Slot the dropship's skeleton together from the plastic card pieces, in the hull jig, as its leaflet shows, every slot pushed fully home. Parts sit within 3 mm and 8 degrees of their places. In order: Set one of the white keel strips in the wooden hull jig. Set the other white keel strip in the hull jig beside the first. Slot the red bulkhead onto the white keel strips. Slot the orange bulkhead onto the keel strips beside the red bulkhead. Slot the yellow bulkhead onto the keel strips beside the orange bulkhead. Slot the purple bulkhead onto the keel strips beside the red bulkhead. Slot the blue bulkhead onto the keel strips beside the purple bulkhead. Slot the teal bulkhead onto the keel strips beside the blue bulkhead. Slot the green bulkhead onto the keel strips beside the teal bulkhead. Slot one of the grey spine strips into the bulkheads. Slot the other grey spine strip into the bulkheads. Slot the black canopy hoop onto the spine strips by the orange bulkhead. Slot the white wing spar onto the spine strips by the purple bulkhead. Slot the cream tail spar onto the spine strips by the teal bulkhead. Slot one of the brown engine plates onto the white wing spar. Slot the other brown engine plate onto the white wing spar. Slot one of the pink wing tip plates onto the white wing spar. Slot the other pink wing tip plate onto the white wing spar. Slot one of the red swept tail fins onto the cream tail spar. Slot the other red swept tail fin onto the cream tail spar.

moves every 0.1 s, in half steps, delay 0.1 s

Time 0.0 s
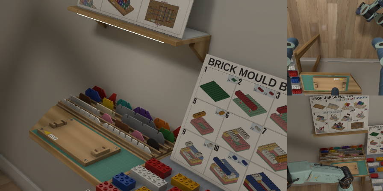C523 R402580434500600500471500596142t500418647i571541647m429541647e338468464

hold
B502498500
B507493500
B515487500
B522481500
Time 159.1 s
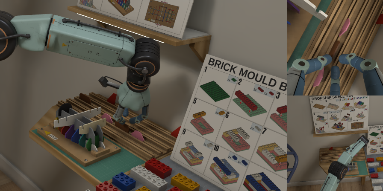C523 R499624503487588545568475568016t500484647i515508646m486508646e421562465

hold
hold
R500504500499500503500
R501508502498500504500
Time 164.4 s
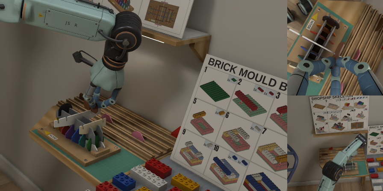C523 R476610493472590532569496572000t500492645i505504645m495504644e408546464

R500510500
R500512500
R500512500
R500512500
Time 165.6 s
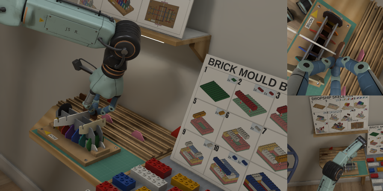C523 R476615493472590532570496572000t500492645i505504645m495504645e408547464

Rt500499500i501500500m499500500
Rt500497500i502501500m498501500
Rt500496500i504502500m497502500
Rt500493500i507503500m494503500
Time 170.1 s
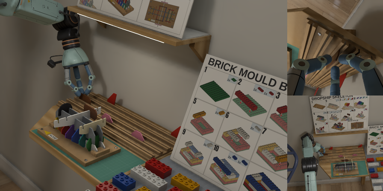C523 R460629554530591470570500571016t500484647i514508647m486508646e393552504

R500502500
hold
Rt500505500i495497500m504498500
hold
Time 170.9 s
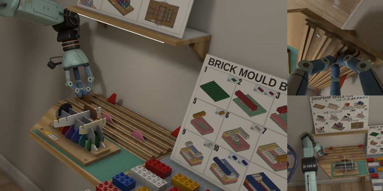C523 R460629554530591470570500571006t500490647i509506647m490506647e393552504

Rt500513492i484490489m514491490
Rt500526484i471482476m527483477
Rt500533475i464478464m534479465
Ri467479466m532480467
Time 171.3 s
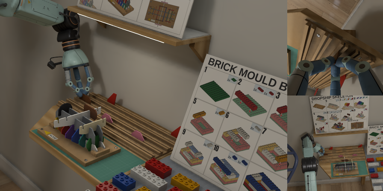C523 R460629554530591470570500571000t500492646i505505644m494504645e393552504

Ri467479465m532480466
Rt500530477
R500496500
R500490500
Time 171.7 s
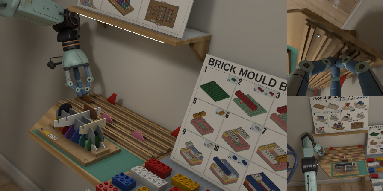C523 R460629554530591470570500571000t500492645i504505644m494505644e393552504

R501482497502502499500
R499478491504502495500
R499478478510500490500
R497478467514500485500
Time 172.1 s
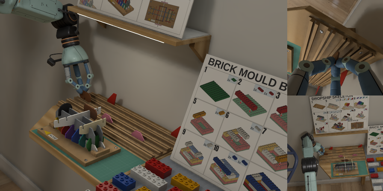C523 R460625552534590474571494571000t500492645i504505644m494505644e391547500

R494474450518500483500
R493470432519500482500
R493464416515500486500
R493458409503500498500
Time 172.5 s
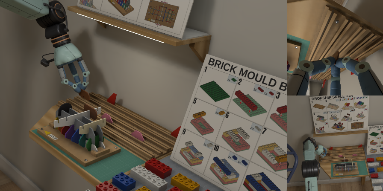C523 R459619539545588485569477569000t500492645i504505644m494505644e383534483

R496456405494500506500
R495458408491500508500
R495458408489500509500
R496458405490502510500
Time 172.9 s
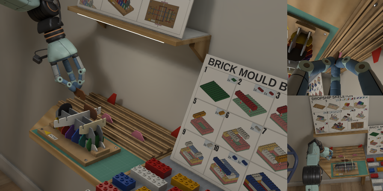C523 R457609518541589481569483570000t500492645i504505644m494505644e375527470

R497466407490502510500
R496482405489500509500
R496496410489500509500
R497504419491500508500
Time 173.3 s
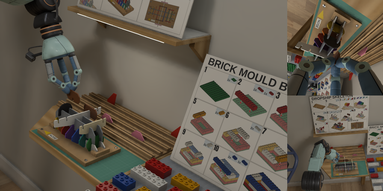C523 R456605500535590476570492571000t500492645i504505644m494505644e371525464

R498506432492500507500
R498506445494502506500
R499510463495502503500
R499514482497500502500
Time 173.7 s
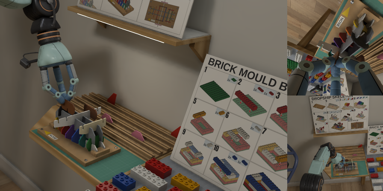C523 R456607485531591471571499571000t500492645i504505644m494505644e367523461

R500512496
hold
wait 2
R501502502
R499504503497496502500
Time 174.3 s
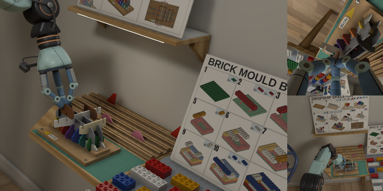C523 R456608485530591470570500571000t500492645i504505644m494505644e367523461

R498508501
R500510500
R500512500
R500512500
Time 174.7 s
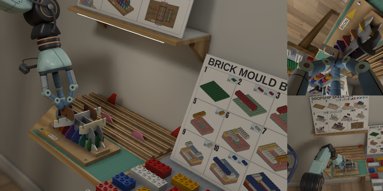C523 R455610485530590470569501572000t500492645i504505644m494505644e368524462

R500512500
R500512500
R500512500
R500510500
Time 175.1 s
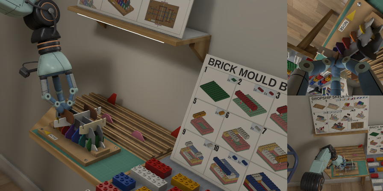C523 R455612485530590470569501572000t500492645i504505644m494505644e369524462

R500508500
R500508500
hold
R500502500
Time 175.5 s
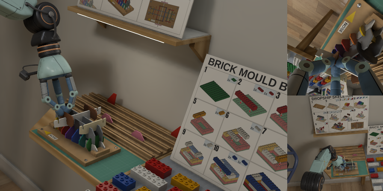C523 R455615485530590469569501572000t500492645i504505644m494505644e369524463

hold
hold
hold
Rt500525483i472482474m528483475
Rt500510495i488492492m512493492
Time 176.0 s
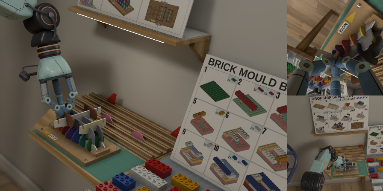C523 R455615485530590470569501572000t500492645i504505644m494505644e369524463

Rt500499500i501500500m499500500
Rt500497500i502501500m498501500
Rt500496500i504502500m496502500
Rt500494499i507503500m494503500
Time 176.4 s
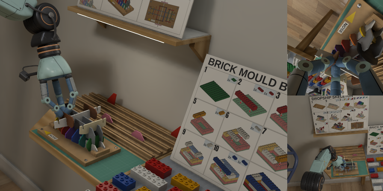C523 R455615485530590470569501572003t500489646i506506645m493506645e369524463

Rt500493500i507503501m494502501
Rt500496500i506502501m495502501
Ri504501501m497501501
R500498500t500500501
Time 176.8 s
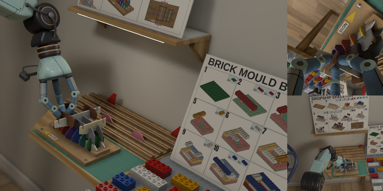C523 R455615485530590470569501572017t500482646i514509646m486508646e369524463

hold
R500494500
R500486500
R500472500
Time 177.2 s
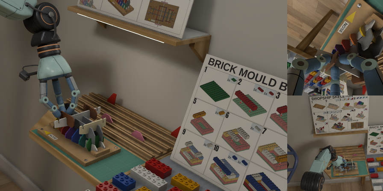C523 R455614485530590470569501572019t500482647i515509646m485509646e369524462

R501462502t500502500i499499501m501499501
R515468517507500500500t500505498i496497498m504497498
R532480535515500503500t500501499i499499500m501499500
R548492551525500507500
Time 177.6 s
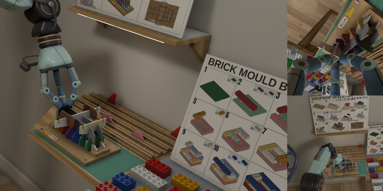C523 R457607488530592473569499572014t500485646i513507646m487507646e370524463

R559498563532500507500t500498501
R565502569534498506500
R565506569534498506500
R561526566533498504500
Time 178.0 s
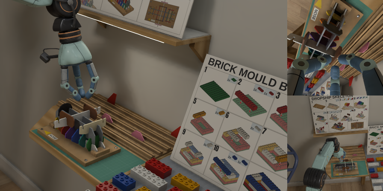C523 R468607500525596491569489571016t500483647i514508646m487508646e378527467

R554548557528496505500
R543558547523496503500
R534556538520498502500
R525550527514498501500
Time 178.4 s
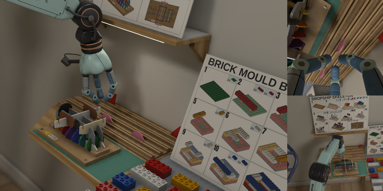C523 R480616514521597513568476569016t500483647i514508646m487508646e392536472

R518542519512498500500
R510526513505498501500
R503516505
R501508502499500503500
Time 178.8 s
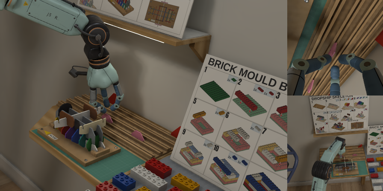C523 R484624518519596519568473568016t500483647i514508646m487508646e396539474

hold
R500500500500500500500
hold
R500500500
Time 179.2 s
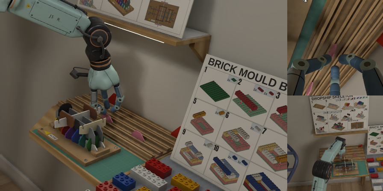C523 R484624518519596519568473568016t500483647i514508646m487508646e397539474

R500506500498500501500
R500510500498500504500
R501516502498500504500
R501518502498500504500
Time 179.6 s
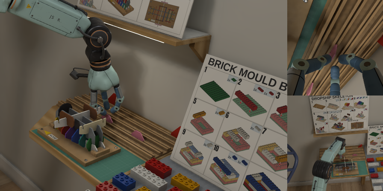C523 R484625518517597518568475569016t500483647i514508646m487508646e397540474

R500516500495500503500
R500510500
R500506500498500501500
hold
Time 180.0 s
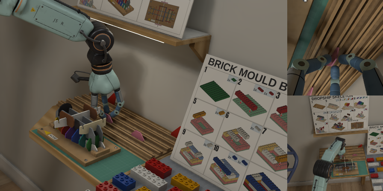C523 R484629518515598515569478569016t500483647i514508646m487508646e399541475

hold
Rt500505500i497498500m503498500
Rm504498500
Rt500505500i496498500
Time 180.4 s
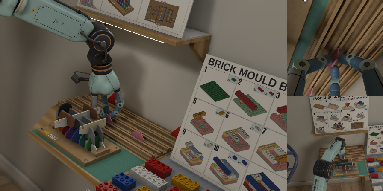C523 R484629518515598515569479569013t500486647i513507646m488507646e400542476

Rt500505500i496498500m504498500
Rt500501500i496498500m504498500
Ri500499500m504497500
Rm505496499
